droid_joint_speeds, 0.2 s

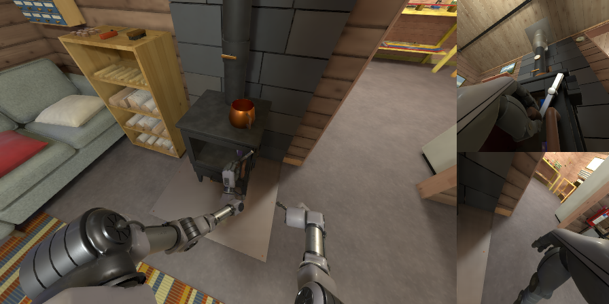R joints 56 -22 6 140 33 -137, 634 78 508, 0 0 -100, 100 0 0, 96, tips 15 -12 123, 26 105 124, 5 106 125, -16 106 122, -40 102 103. L joints 13 5 49 45 70 -9, 545 450 599, 88 48 -6, 17 -42 -89, 15, tips 15 -31 123, 22 -61 125, 5 -60 125, -12 -56 122, -30 -57 109. Torso joints 459. Base. Camera 205 63 1328, 37 52 -77, 82 -58 0

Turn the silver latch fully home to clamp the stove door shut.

[-0.01, 0.00, 0.02, 0.01, 0.01, -0.01, 0.00, 0.000, 0.000, 0.000, 0.000, 0.000, 0.000, 0.000, 0.000, 0.000, 0.000, 0.000, 0.000, 0.000, 0.000, 0.000, 0.01, 0.00, -0.01, 0.00, 0.00, 0.00, 1.00, -0.007, 0.033, 0.026, 0.004, -0.016, 0.007, 0.000, 0.000, 0.000, 0.000, 0.000, 0.000, 0.000, 0.000, 0.000, 0.000, 0.000, 0.000, 0.00]
